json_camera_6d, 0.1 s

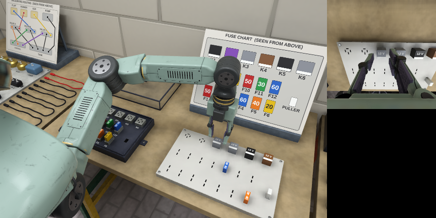R 187 85 831, 5 76 65, 89 26 -37, 40. Base. Camera 675, -5 -75 -65
{"arm": {"position": [0.187, 0.085, 0.831], "rotation": [0.455, -0.596, 0.662, 0.889, 0.264, -0.374], "gripper": 0.040}, "base": [0.000, 0.000, 0.000]}

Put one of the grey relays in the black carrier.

{"arm": {"position": [0.187, 0.087, 0.833], "rotation": [0.455, -0.597, 0.660, 0.889, 0.261, -0.377], "gripper": 0.040}, "base": [0.000, 0.000, 0.000]}
